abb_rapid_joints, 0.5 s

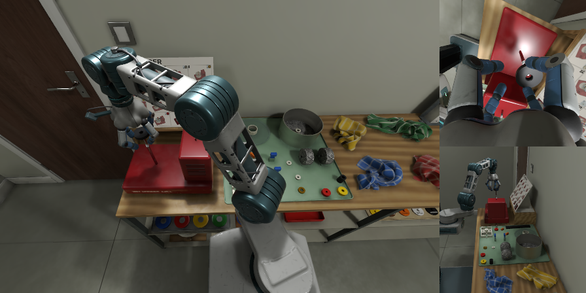R joints -21 -38 26 71 1 84 82, 438 432 285, 0 0 -100, 92 -39 0, 64, tips 0 -37 155, 47 0 157, 0 46 157, -33 0 154. Torso joints 589. Base. Camera 15 163 774, 62 0 -79, -1 -100 0
MoveAbsJ [-20.9,-38.4,25.6,70.6,0.7,83.9,81.9], vmax, fine, tool0;
g_MoveTo 63.7;
Set_thumb [0.0,-36.9,155.5];
Set_index [46.6,0.0,156.9];
Set_middle [0.0,45.8,156.9];
Set_ring [-33.1,0.0,154.0];
Set_torso [588.9];
Set_base [0.0,0.0,0.0];

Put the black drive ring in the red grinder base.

MoveAbsJ [-16.3,-44.4,28.7,76.9,0.3,74.4,83.6], vmax, fine, tool0;
g_MoveTo 48.5;
Set_index [32.7,0.0,153.9];
Set_middle [0.0,32.8,153.9];
Set_ring [-32.5,0.0,154.3];
